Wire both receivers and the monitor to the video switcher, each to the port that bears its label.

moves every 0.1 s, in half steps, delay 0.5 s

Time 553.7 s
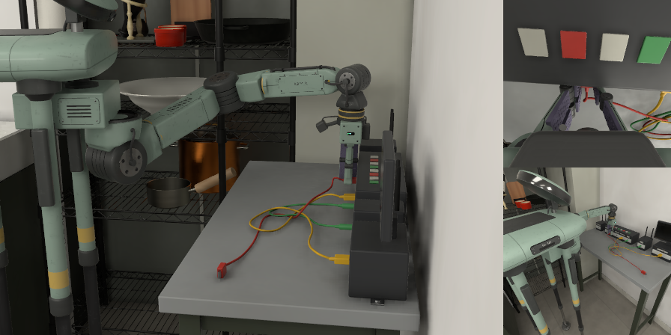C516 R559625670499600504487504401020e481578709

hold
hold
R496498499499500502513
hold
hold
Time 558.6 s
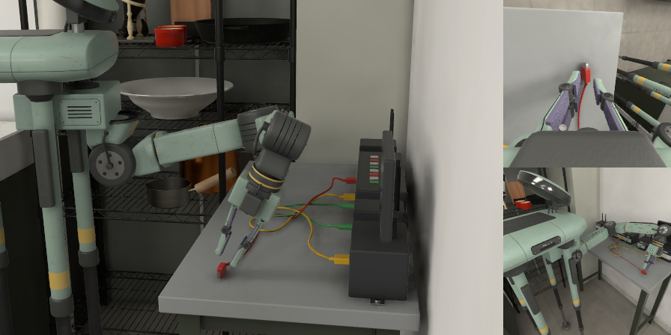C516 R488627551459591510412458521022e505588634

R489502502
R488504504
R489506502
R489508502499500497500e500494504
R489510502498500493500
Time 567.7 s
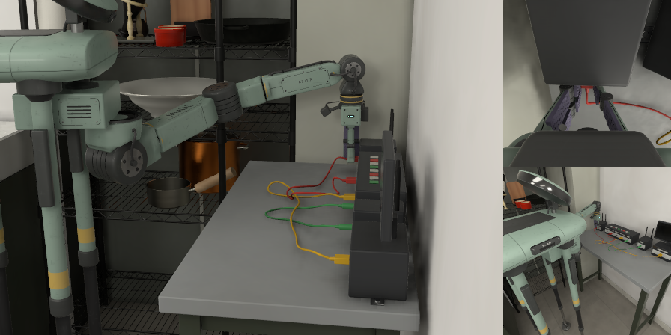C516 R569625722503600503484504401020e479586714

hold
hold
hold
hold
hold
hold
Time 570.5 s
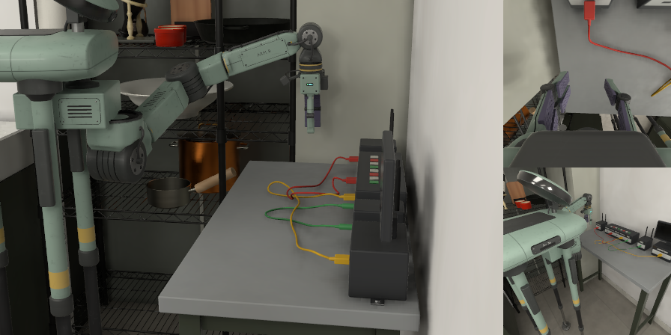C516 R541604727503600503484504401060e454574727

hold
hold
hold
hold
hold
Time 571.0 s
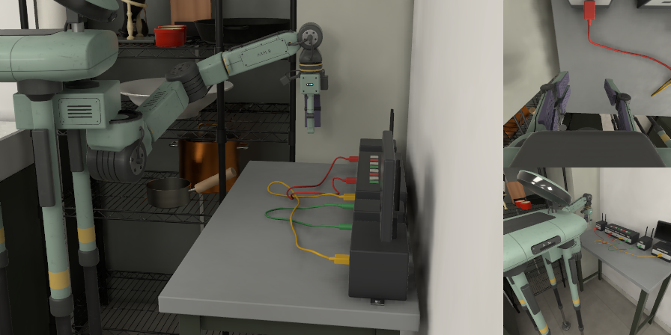C516 R541604727503600503484504401060e454574727

done
